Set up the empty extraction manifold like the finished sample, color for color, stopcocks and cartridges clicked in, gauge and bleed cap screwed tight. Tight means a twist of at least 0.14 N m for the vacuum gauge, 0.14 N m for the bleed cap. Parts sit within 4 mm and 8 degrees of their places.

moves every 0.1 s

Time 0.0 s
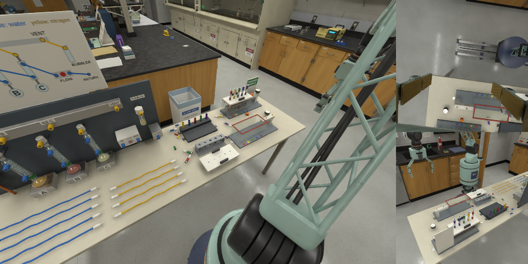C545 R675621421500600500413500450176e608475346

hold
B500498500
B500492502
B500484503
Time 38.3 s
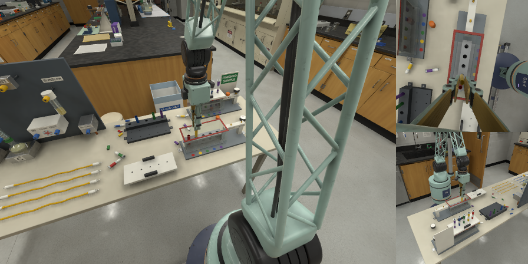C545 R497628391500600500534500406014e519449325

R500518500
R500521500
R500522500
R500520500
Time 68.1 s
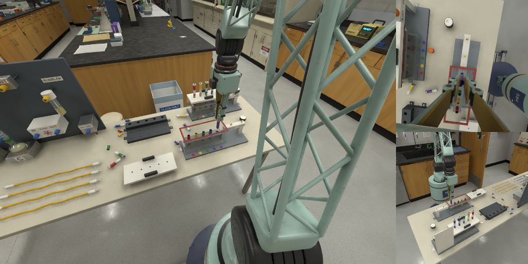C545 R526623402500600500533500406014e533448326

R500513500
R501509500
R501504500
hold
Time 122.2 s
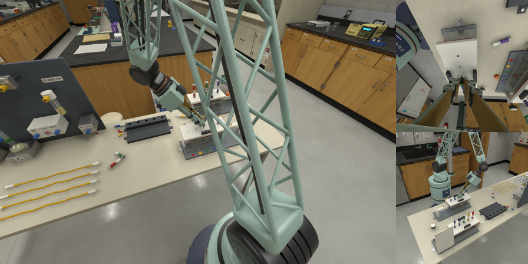C545 R501625394562578505492501600012e489461336

R500505500
R500506500
R501507500
R500506500
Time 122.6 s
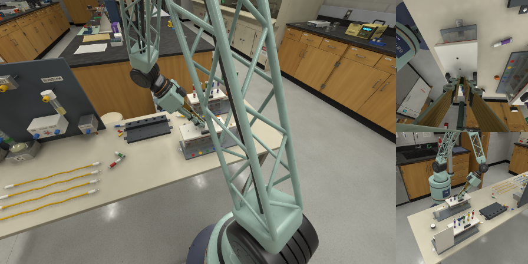C545 R501627394562578505492501600012e487462338

R500505500
R500506500500500501500
R500507500
hold
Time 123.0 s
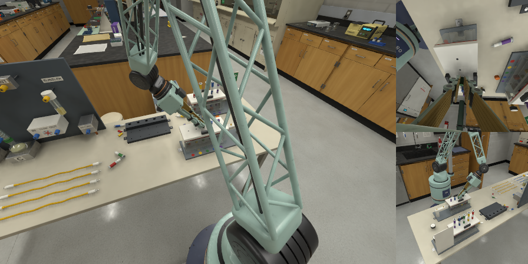C545 R501627394563577505492500600012e486463339

hold
R501504500
R501501500
R500500500
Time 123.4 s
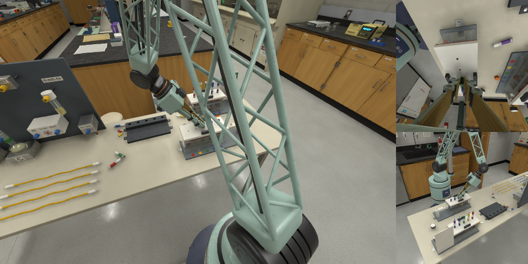C545 R501627394562578505492500600012e487462338

R500500500
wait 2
R500500500500500500510
R500500500500500500508
hold
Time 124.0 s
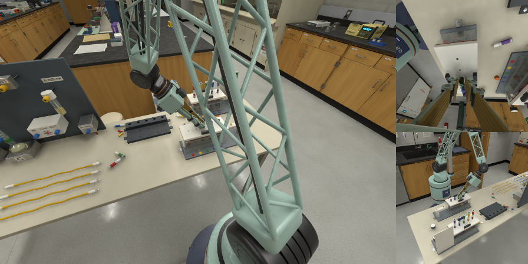C545 R501627394562578505492500600019e487462338

hold
hold
hold
R494488500
R486476500500500500510
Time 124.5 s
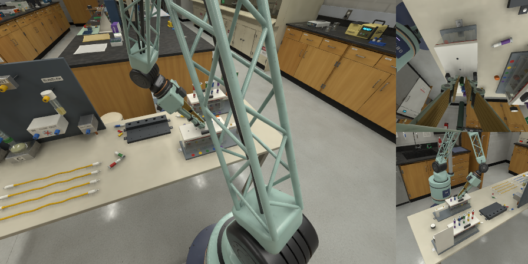C545 R501626394562578505492500600020e488461336

R473469500499498501500
R460470502498496502500
R449476504497493504500
R441487505496490506500
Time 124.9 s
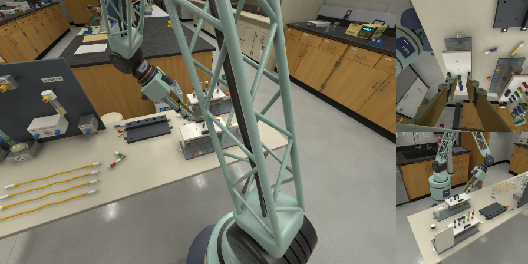C545 R484613395558581507485502599030e487458328

R438496506494488508500
R438501506494486509500
R438505507494485510500
R438508507494484510500
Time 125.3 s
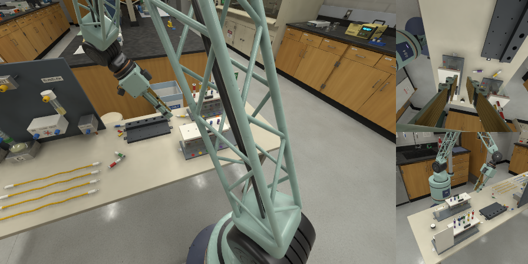C545 R461612397549587510468507594030e480460326

R439511508494484511500
R439513507494485512500
R439515507494485512500
R440517508494484512500
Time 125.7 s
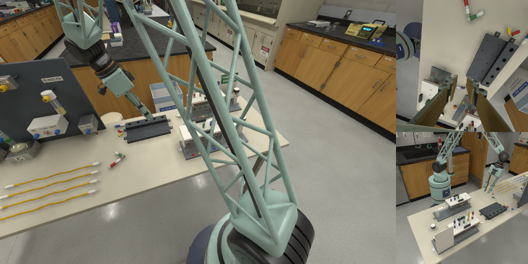C545 R431617400533594511444510582030e472465329

R440519507494484512500
R441521507494484512500
R442524508494485512500
R443527508494485512500
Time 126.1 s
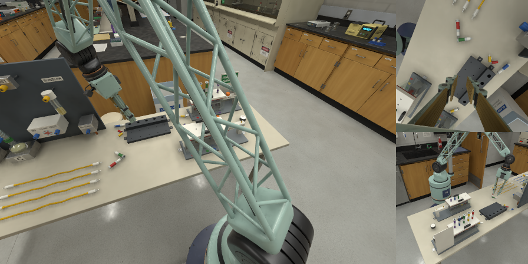C545 R406626403519598507426509566030e462473335

R444530508494485512500
R447533507495486512500
R452538507496488511500
R459542506497491509500
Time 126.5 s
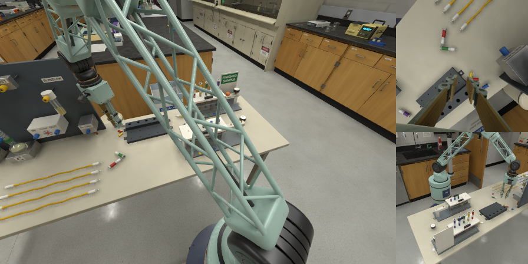C545 R386638406507600501414505551030e451486344

R472540504
R486534501
R495525500501499504500
R499517500
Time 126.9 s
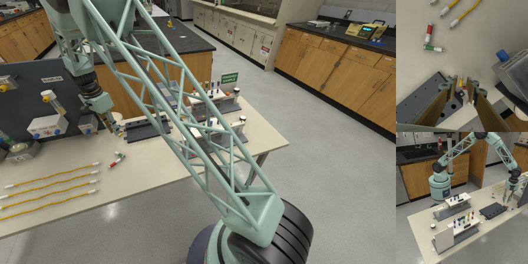C545 R375655408502600499411502545030e444495349

R500509500
hold
hold
hold
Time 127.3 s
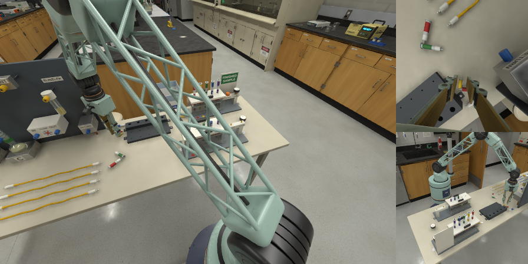C545 R375657408500600500411500545030e444496349

hold
R500502500
R500504500
R500507500
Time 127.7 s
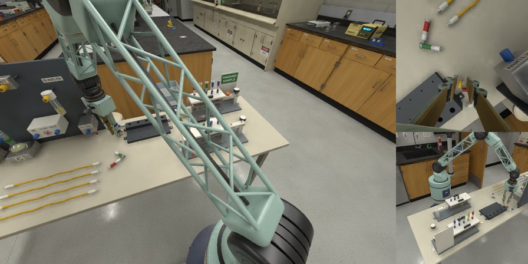C545 R375658408500600500411500545030e443496350

R501509499
R501510499
R500510500
R500508500
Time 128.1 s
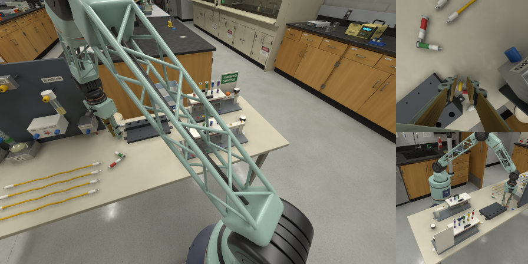C545 R376662407500600500411500545030e442498351

R501506500
hold
R500501500
hold
R500500500500500500481
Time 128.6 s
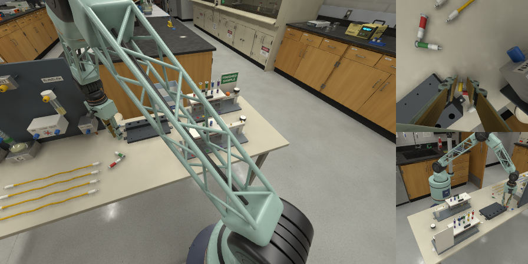C545 R376663407500600500411500545030e442499351

hold
hold
hold
hold
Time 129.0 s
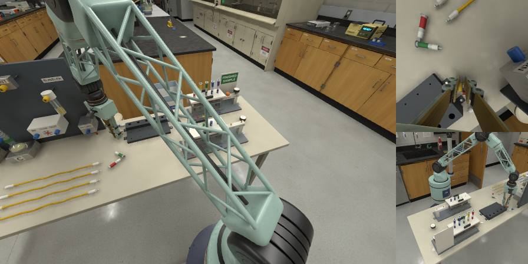C545 R376663407500600500411500545017e442499351

hold
hold
R500500500500500500490
hold
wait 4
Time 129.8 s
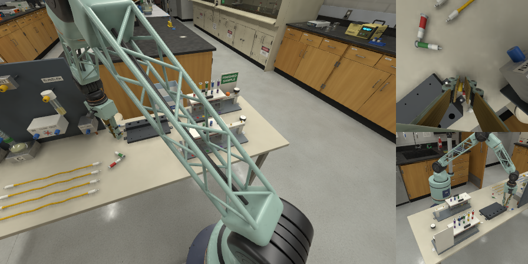C545 R376663407500600500411500545016e442499351

R500488500
R501475499500498500500
R510467495500489500500
R519469492500480499500
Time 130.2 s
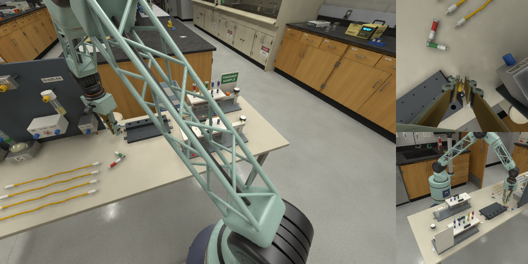C545 R379653406499600501406499534016e446493348

R523476491500474499500
R523484491499470499500
R523492491498469498500
R523493491499469499500
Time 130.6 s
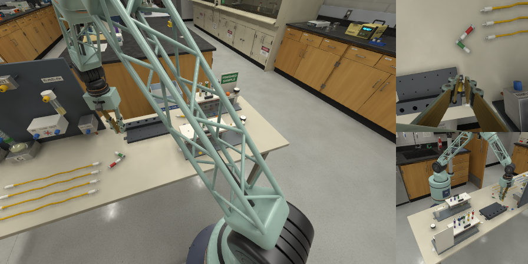C545 R387647402499600500400499496016e454483344

R523495491499469499500
R524495491500469499500
R524497490500469499500
R524498490499469498500
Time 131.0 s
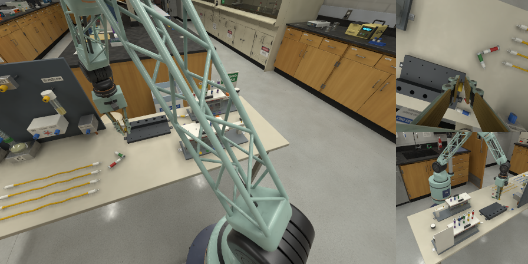C545 R399645398499600501417499445016e460477341

R524499490499469498500
R523500491499469499500
R523501491500469499500
R523502491500469499500
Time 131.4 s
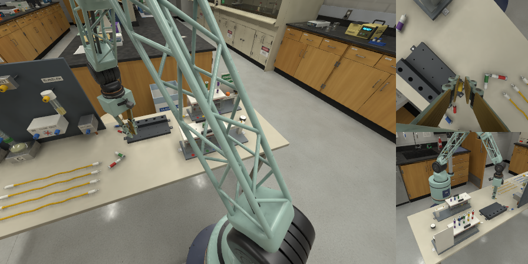C545 R409645394499600500451500413016e466473339

R523504490500469499500
R524504490500469499500
R523505491500470499500
R523507491499469499500
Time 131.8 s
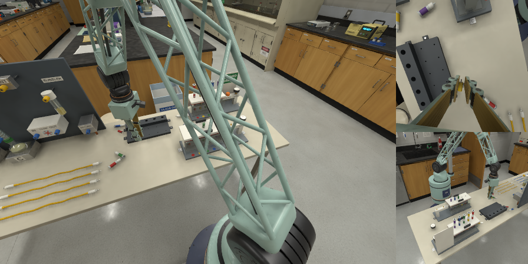C545 R418647390499600501491501400016e470469337

R523511490499469499500
R522515491500471499500
R519521492500477499500
R515525494500485499500
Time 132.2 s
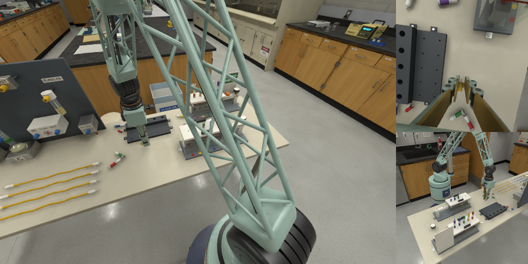C545 R428654386499600500533500406016e472470339

R509524497500493499500
R503519499
R500513500
R499508500
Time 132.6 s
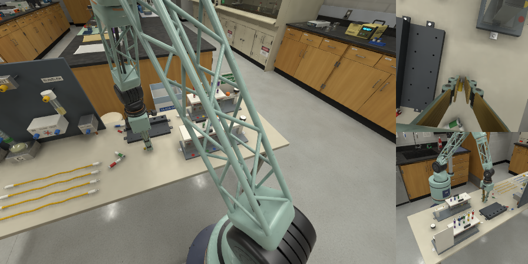C545 R430663385500600500539500408016e468474344

R500504500
hold
hold
hold
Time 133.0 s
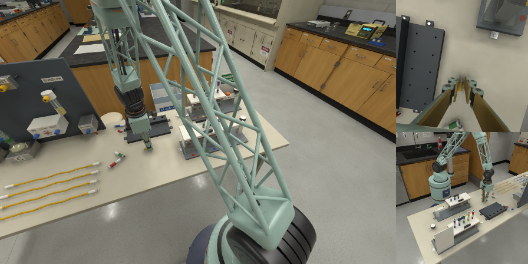C545 R430663385500600500539500408016e468475344

R500500500500500500514
hold
hold
hold
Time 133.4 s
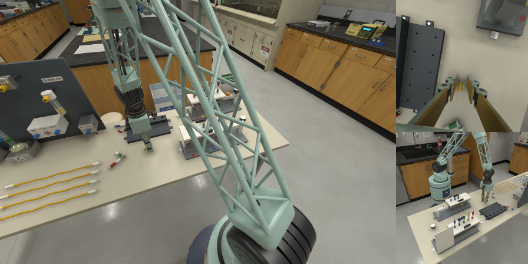C545 R430663385500600500539500408031e468475344

hold
hold
R499489500500500499500
R498479499501500497497
R496480497504499491500
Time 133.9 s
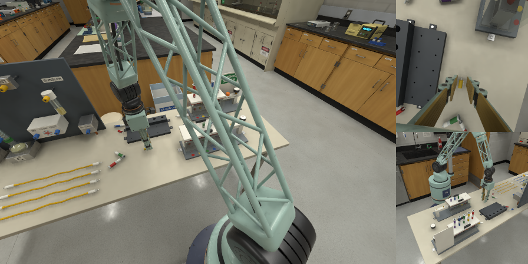C545 R429659385502600501539500408031e469472341

R493489497506500485500
R489492496508500479500
R489491495510500475500
R486493495512500472500
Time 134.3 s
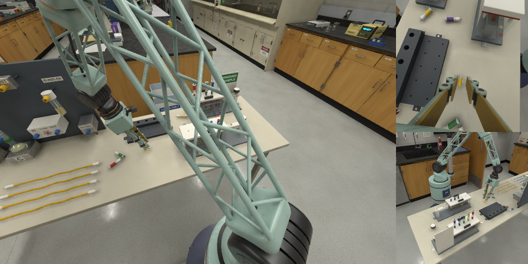C545 R425653383532594513539499408028e456476333

R485493495514499470500
R484495495514499470500
R484496495514500471500
R485498495513500472500
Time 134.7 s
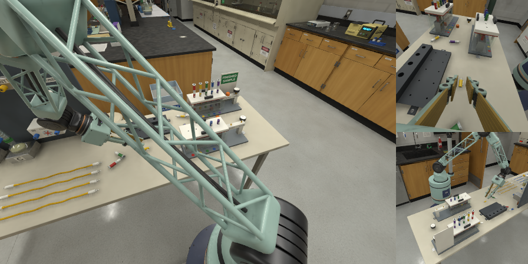C545 R419650381566570527539499408028e430494326

R485500494512499473500
R487502494512499474500
R492509496510499479500
R498515499507499485500
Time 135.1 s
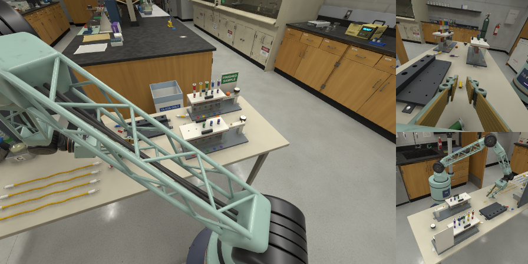C545 R414652379583542535539500408028e409518323

R505516502
R506515502501499496500
R505508501
hold
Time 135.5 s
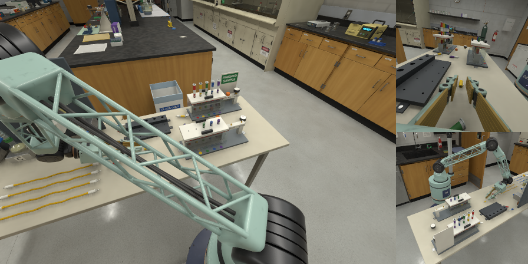C545 R416657380586537536540499408028e404527324

hold
R500500500500500501500
hold
hold
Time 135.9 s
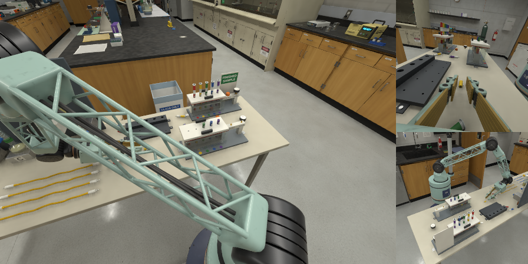C545 R416657380585538537540500408028e404527324

hold
R502502501
R503504502
R505507503
R506508503
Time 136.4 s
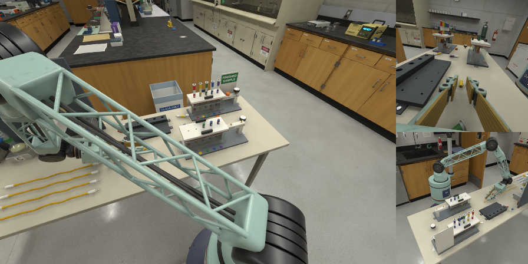C545 R417658380585538537540500408028e404528325

R507510504
R507510503
R505508502
R503505501
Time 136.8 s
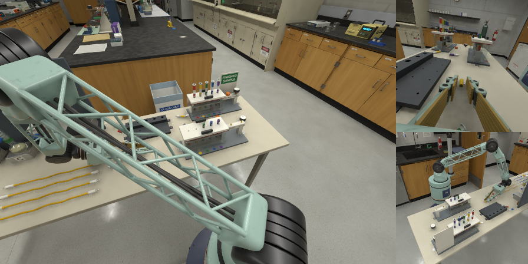C545 R420663382585537537539500408028e404530327

hold
R501501500
R500500500500500500472
hold
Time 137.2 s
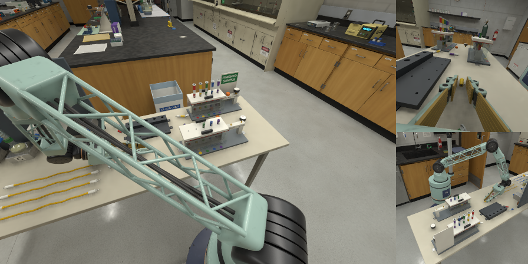C545 R420663382585537537540500408027e404530327

hold
hold
hold
hold
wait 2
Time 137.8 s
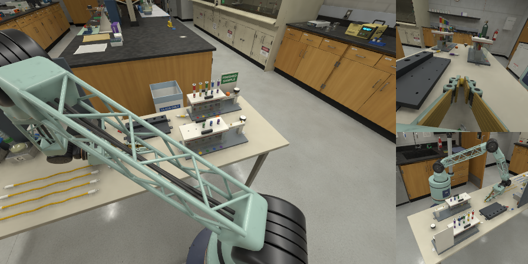C545 R420663382585537537540500408012e404530327

R494489498
R490477495500500501500
R495464495498500504500
R505456498496500507500
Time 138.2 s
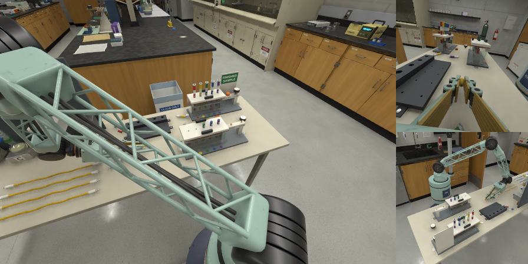C545 R418657381585539537540500408012e407522324

R514458499494500510500
R518466501493500512500
R520473502493500512500
R521475503492500513500
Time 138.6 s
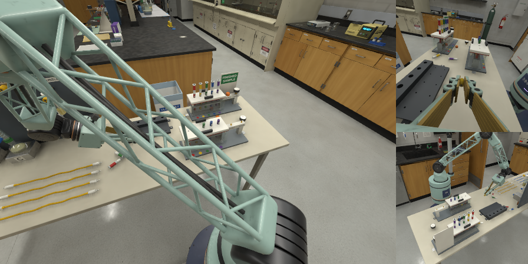C545 R425639381575556534542498409012e425496322

R523476503492499514500
R525476504491499515500
R526477504491499515500
R528478505491499516500
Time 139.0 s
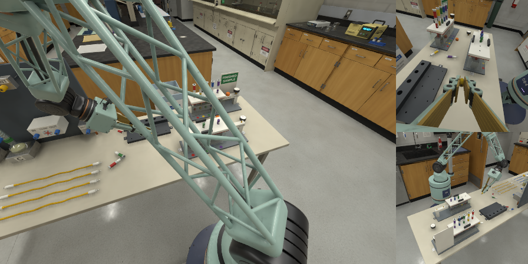C545 R435630382563572529545497411012e449474321

R530479505491499516500
R532479505490499516500
R533480505490499517500
R535480505490499517500
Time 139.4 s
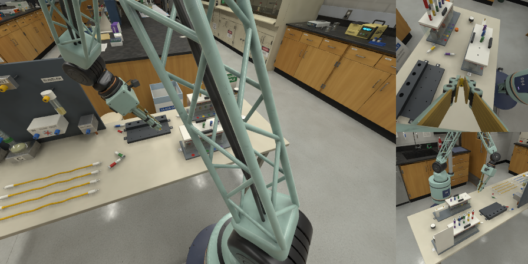C545 R450620385539590518548496412012e478457318

R534482506491499516500
R531485506492499514500
R530488506492499513500
R530489505492498512500
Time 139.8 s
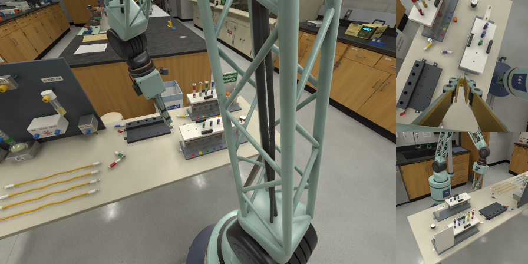C545 R462614387519598507551496414012e502448315

R529490505493498512500
R529492505493499512500
R529493505493499511500
R528494505493499511500
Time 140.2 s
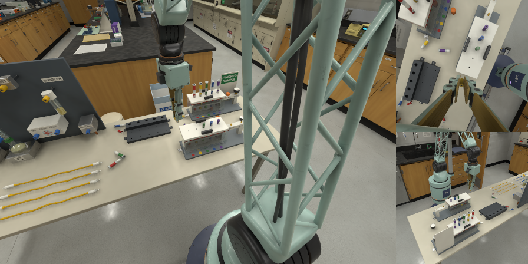C545 R477609389497600495553498416012e516445315

R528496505493498511500
R528498506493498511500
R530502506493499511500
R534508506494499510500
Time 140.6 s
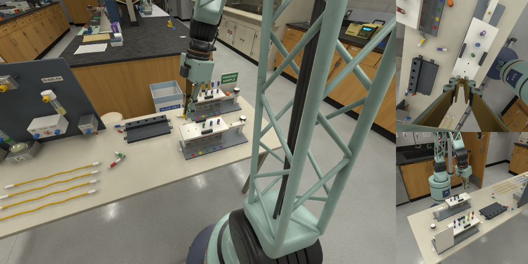C545 R487608392481597486556499417012e526446320

R535515506494499509500
R526521504496499505500
R514526502498499502500
R504524500
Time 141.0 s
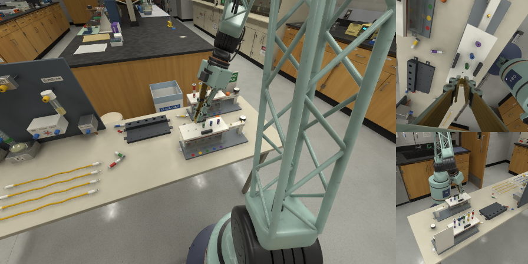C545 R500617394468592478557500418012e534451334

R501517500
R500507499
R500502500
hold
